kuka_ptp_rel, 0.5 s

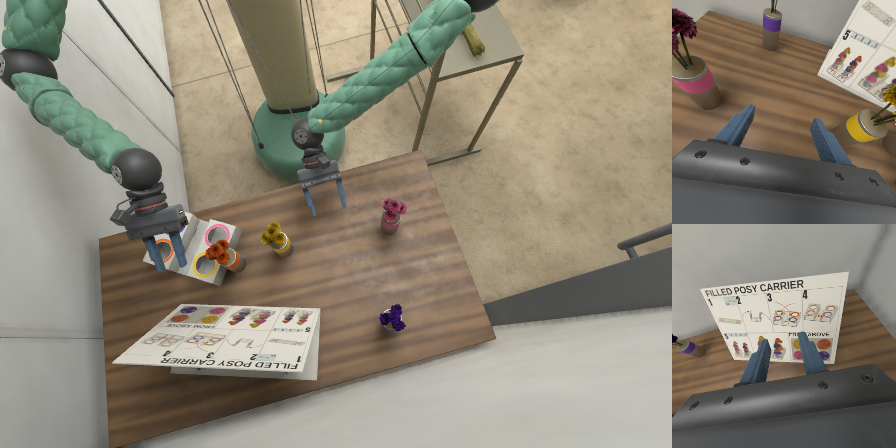R joints 50 35 -58 96 -162 60 52, 971 -153 321, 81 8 -58, 10 -99 0, 39. L joints 74 38 -118 104 3 -70 -63, 801 189 122, 81 15 -57, 19 -98 1, 79. Torso joints 939. Base. Camera 1168 248 1059, -32 -4 -95, 9 99 -7

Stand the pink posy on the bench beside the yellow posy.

R: PTP_REL {A1 -0.06, A2 -0.03, A3 -0.02, A4 -0.11, A5 -0.05, A6 -0.11, A7 0.01}
L: PTP_REL {A1 -0.86, A2 5.05, A3 2.29, A4 0.02, A5 7.42, A6 -9.14, A7 5.06}
SET_torso({t1 1.1})
